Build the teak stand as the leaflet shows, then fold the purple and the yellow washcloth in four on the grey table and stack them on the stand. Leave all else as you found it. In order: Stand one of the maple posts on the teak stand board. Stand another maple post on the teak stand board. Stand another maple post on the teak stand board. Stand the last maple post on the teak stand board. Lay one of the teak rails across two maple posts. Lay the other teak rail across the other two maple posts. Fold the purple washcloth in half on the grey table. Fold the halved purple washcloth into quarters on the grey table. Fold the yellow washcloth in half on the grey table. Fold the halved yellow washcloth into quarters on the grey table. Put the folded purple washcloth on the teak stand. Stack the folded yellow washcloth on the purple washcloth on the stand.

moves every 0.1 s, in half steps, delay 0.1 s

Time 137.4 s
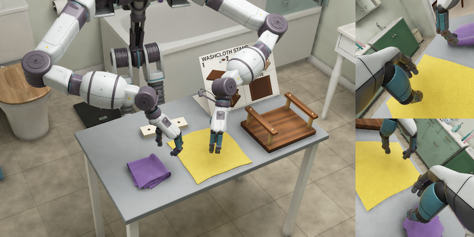C540 R496834603491600505583510445050t521523653i533593654m509593654e366757630 L545839613496599490503510599050t521477653i534407655m509407654e618764735

R541518506494538493500e537540500 L532514529510462497500
R543520507495538495500 L535512530510464497500
R546524509495538495500 L538516535510464497500
R546528509495538495500 L543518538508462500500
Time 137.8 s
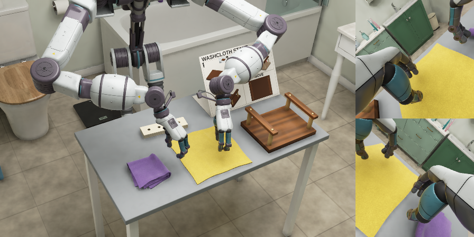C540 R505838604497600504565505424050t521523653i533593654m509593654e373765630 L552841620500600495476505597050t521477653i534407655m509407654e618767739

R543528507495532495500 L548520541508466500500
R537526507495524497500 L553524544506474500500
R531528506496514499500 L548522539504484499500e511490532
R524532506 L532520529504492499500e508490523
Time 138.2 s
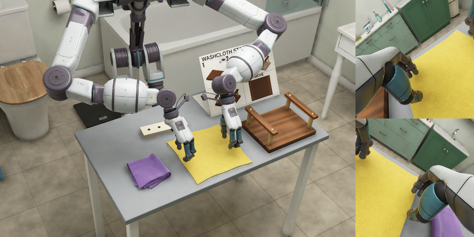C540 R513844605501600501548501412050t521523653i533593654m509593654e383775632 L563845628499600499455501589050t521477653i534407655m509407654e619768745

R518526504498502501500 L516512514e505494511
R506514500 L505508505
hold
hold
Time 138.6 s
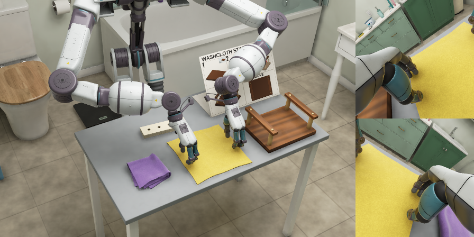C540 R516848605501600500546500411050t521523653i533593654m509593654e388779633 L566848631500600500454500589050t521477653i534407655m509407654e620767748

hold
hold
R502502499
R502504499 L501502502
R504508499501498502500 L501506502
